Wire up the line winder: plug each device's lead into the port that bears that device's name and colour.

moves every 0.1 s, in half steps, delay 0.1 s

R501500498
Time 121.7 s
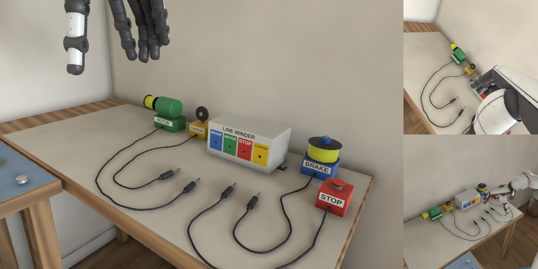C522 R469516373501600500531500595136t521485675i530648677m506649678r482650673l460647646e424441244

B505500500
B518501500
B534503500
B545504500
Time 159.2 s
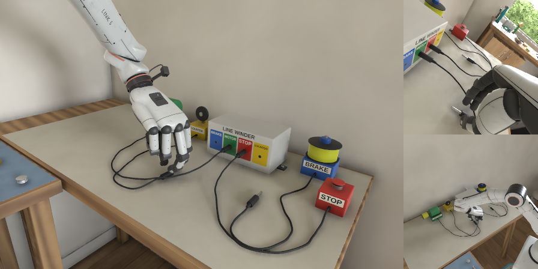C522 R488587414500600500574500432020t521546677i534587678m509587678r486557594l470556585e446467346

R497516495
R493510489
R489504486
R493500489
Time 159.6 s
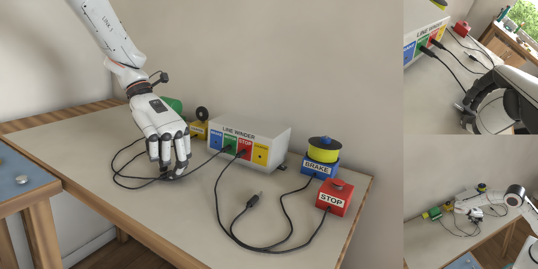C522 R487590413500600500574500433020t521546677i534587678m509587678r486557594l470556585e446468347

R496502493
R499508496
R501512498
R501510498
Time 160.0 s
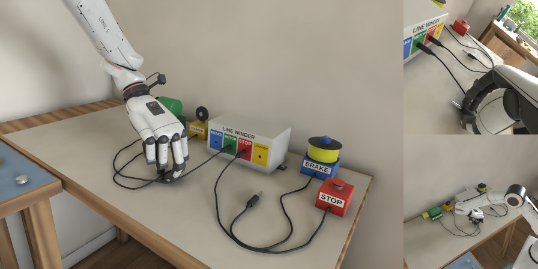C522 R486591412500600500574500433020t521546677i534587678m509587678r486557594l470556585e445467347

R501510496
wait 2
Rt501505500i500494500m500495500
hold
Rt501506500i500494500m500495500
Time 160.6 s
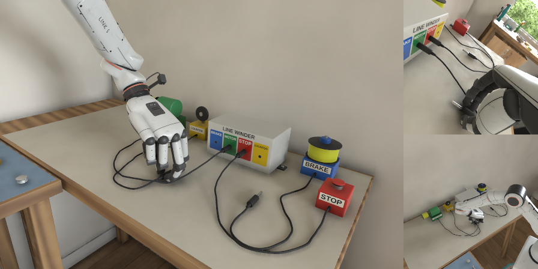C522 R486591412500600500574500433019t521546677i534587678m509586678r486557594l470556585e445467347

Rt501507500i500493500m500495500
Rt501507500i500494500m500495500
Rt501504499i499497499m500499499
Rt502518495i498491497m499492497r500500498l501500498
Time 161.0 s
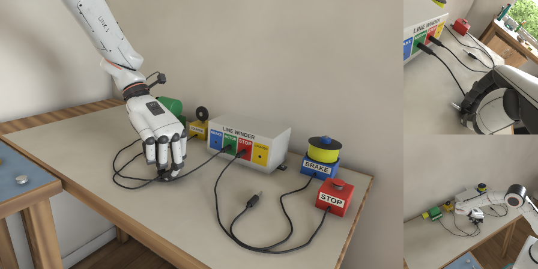C522 R486591413500600501574501433010t520548678i535579679m509580679r486557594l470556585e445467347

Rt504532488i496484494m499485493r500500496l501500496
R502512494t505542483i496480492m498481491r500500496
Rr500500496l501501496
R502508494r500500496l501501496
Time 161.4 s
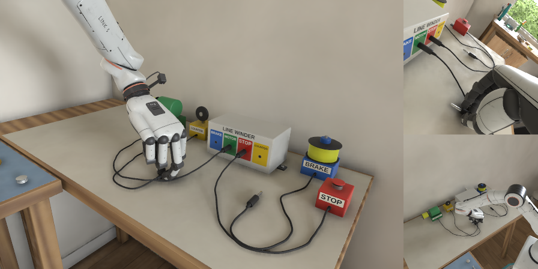C522 R486591413499600501574501433007t520550677i534577678m509578678r486557590l470556581e445467347

R502502494r500500496
R502492494r500501496l500501497
R502476494r500501496l500501497
R501470498
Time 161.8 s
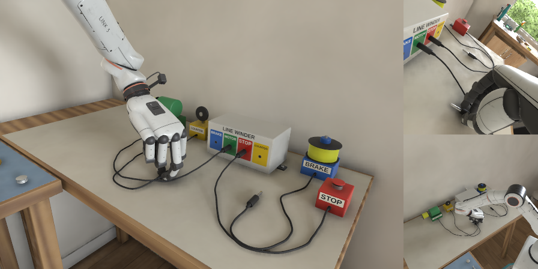C522 R486591412499600500574500433006t520550677i535577678m508578678r486557585l470557577e445467346

R501482498r499501497l500501497
hold
Rr499502498l500501498
hold
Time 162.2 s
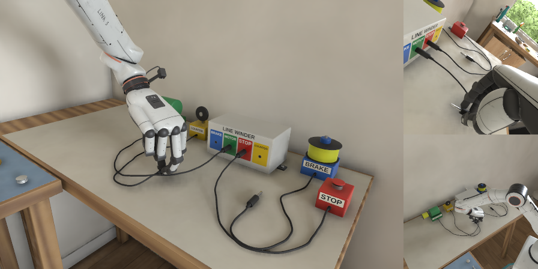C522 R486587412500600500574500433006t520550677i535577678m508578678r486559581l469559573e445465345

R506488502
R519472508r500502499
R539460508500498500500
R558458503
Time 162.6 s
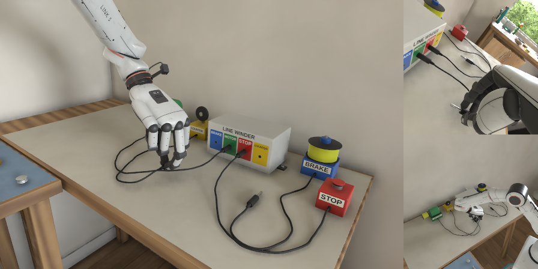C522 R489583413500600500574500433006t520550677i535577678m508578678r486561580l469559572e446465345

R569466493
R576482483
R578492475500498500500
R579496472
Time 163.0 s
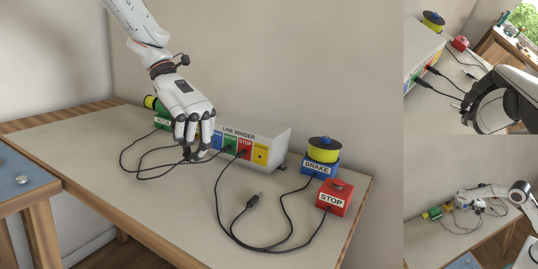C522 R505577412499600499575500434006t520550677i535577678m508578678r486561580l469559572e451464342

R578498469
R576498470
R578500475501498498500
R579504482
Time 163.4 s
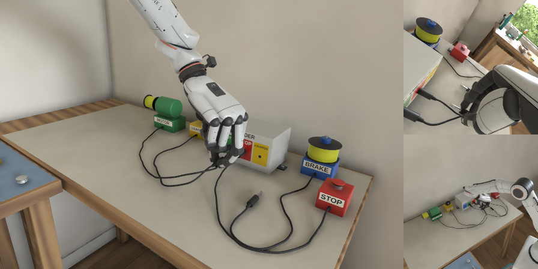C522 R522577405499600500576501435006t520550677i535577678m508578678r486561580l469559572e458463339

R570512498
R554522522
R541522537
R530512534501498498500
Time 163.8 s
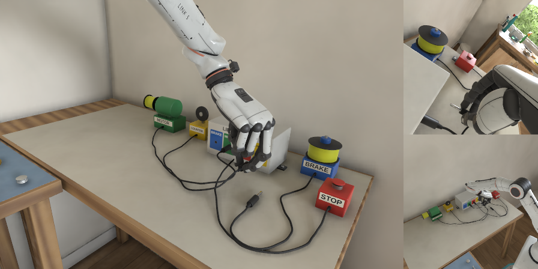C522 R537581407498600499576501435006t520550677i535577678m508578678r486561580l469559572e465468342

R517500522
R505498510
hold
hold
